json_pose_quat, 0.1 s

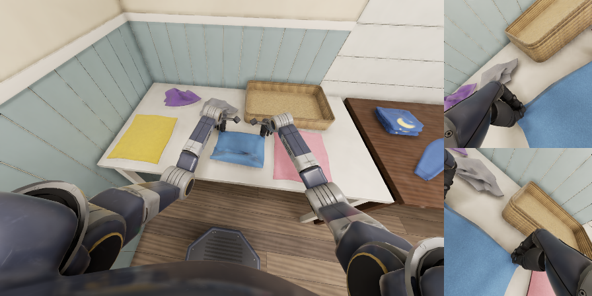R 658 -138 38, -1 3 -100, 100 3 -1, 0, tips 14 45 125, 22 50 126, 4 50 127, -13 47 122, -28 49 110. L 672 85 29, -1 -3 -100, -100 7 1, 0, tips 14 -41 124, 22 -45 124, 4 -51 126, -13 -47 122, -28 -49 109. Base. Head 8 55. Camera 107 10 662, 57 8 -82, 14 -99 0
{"right": {"position": [0.658, -0.138, 0.038], "rotation": [0.014, -0.696, -0.718, -0.009], "gripper": 0.000, "thumb": [0.014, 0.045, 0.125], "index": [0.022, 0.050, 0.126], "middle": [0.004, 0.050, 0.127], "ring": [-0.013, 0.047, 0.122], "little": [-0.028, 0.049, 0.110]}, "left": {"position": [0.672, 0.085, 0.029], "rotation": [0.015, 0.683, -0.730, 0.007], "gripper": 0.000, "thumb": [0.014, -0.041, 0.124], "index": [0.022, -0.045, 0.124], "middle": [0.004, -0.051, 0.126], "ring": [-0.013, -0.047, 0.122], "little": [-0.028, -0.049, 0.109]}, "base": [0.000, 0.000, 0.000], "head": [0.139, 0.958]}

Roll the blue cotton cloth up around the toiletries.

{"right": {"position": [0.656, -0.137, 0.047], "rotation": [0.009, -0.695, -0.718, -0.016], "thumb": [0.017, 0.065, 0.117], "index": [0.020, 0.038, 0.121], "middle": [0.005, 0.042, 0.123]}, "left": {"position": [0.667, 0.086, 0.044], "rotation": [0.011, 0.683, -0.730, 0.015], "thumb": [0.017, -0.060, 0.116], "index": [0.020, -0.037, 0.120], "middle": [0.005, -0.045, 0.123], "ring": [-0.013, -0.048, 0.122]}, "head": [0.139, 0.957]}
